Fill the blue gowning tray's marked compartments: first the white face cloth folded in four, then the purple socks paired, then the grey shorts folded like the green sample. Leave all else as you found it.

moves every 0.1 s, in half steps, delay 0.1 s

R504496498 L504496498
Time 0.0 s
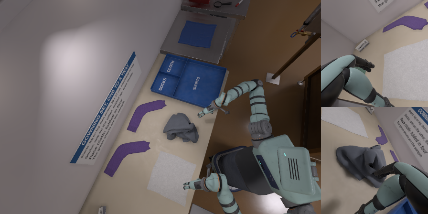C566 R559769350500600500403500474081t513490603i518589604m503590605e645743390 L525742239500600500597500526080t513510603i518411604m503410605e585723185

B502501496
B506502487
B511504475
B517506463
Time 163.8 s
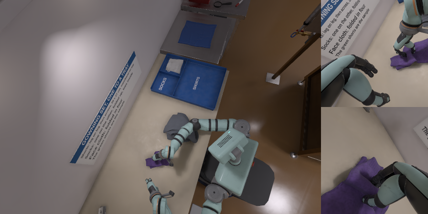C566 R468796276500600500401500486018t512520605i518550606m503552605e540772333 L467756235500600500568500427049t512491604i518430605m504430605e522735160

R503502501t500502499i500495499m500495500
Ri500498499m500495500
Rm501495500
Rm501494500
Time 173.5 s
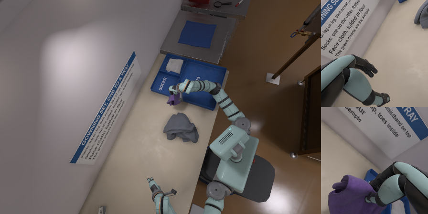C566 R501744382500600501416500554005t508523605i518539605m503542607e577745391 L470756236500600500570500429049t512491604i518430605m504430605e528735163

B500490506
B501490506
B501490505
B500490505
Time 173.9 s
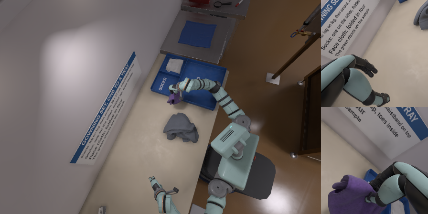C566 R501744384500600501415500553005t508523605i518539605m503542607e576745394 L473755238500600500571500430049t512491604i518430605m504430605e531735166

B500491505
B500493504
B500494504
B500494503
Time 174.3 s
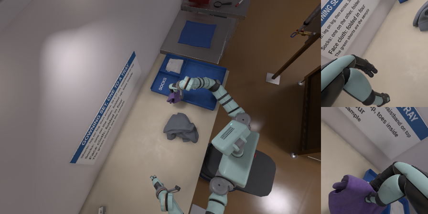C566 R501744386500600500414500552005t508523605i518539605m503542607e576745397 L475755240500600500572500431049t512491604i518430605m504430605e534735167

B500495502
B500497502
hold
hold
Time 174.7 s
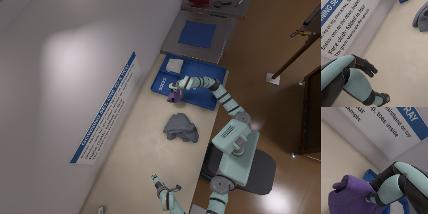C566 R501744387500600500414500551005t508523605i518539605m503542607e576745398 L476755240500600500573500431049t512491604i518430605m504430605e536735168

B500499501
B500497501
B500496502
B500495503
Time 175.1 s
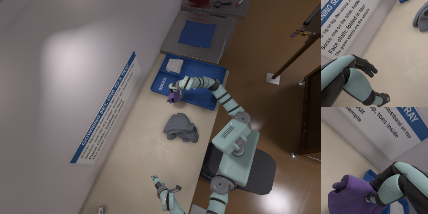C566 R501744387500600501414500551005t508523605i518539605m503542607e576745398 L476756240500600500573500431049t512491604i518430605m504430605e536735169

B500493504
B500492504
B500492504
B500491505
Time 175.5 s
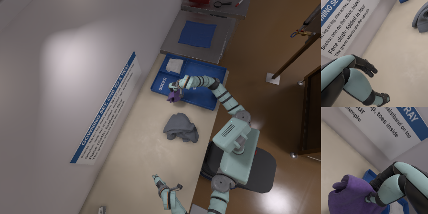C566 R501744388500600500413500550005t508523605i518539605m503542607e576745401 L478756241500600500574500432049t512491604i518430605m504430605e539735171

B500490506
B500490506
B500490505
B501490505
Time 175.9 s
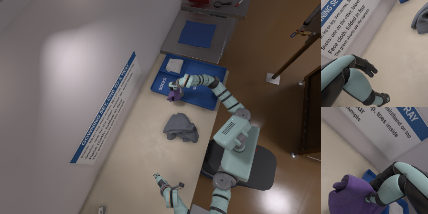C566 R501744390500600500412500548005t508523605i518539605m503542607e575745404 L480756243500600500575500434049t512491604i518430605m504430605e543735173

B501490506
B500491505
B500491505
B500492505
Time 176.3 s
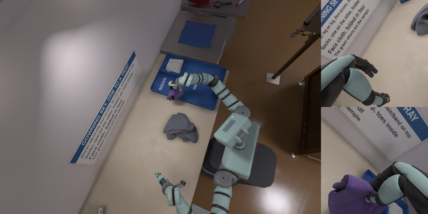C566 R501744392500600500412500547005t509523605i518539605m503542607e575745407 L482756245500600500576500435049t512491604i518430605m504430605e546735176

B500493504
B500494503
B500496502
B500497502
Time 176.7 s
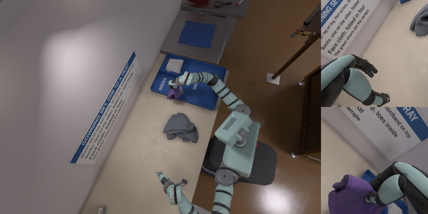C566 R501744394500600500411500546005t509523605i518539605m503542607e575745409 L484755246500600500577500436049t512491604i518430605m504430605e548735178

hold
hold
B500499500
B500497501
